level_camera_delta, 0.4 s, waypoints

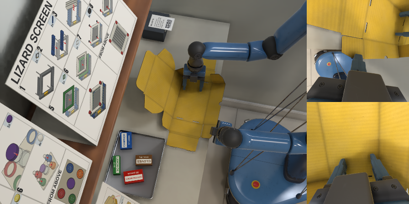R 129 1609 916, -3 97 -23, -99 0 14, 64. L 216 1589 692, -14 84 52, 24 -48 84, 0. Base. Camera 2506, -3 89 46, 100 3 0

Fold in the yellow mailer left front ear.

R501514499499499500501 L502486485500500500500 B500500500
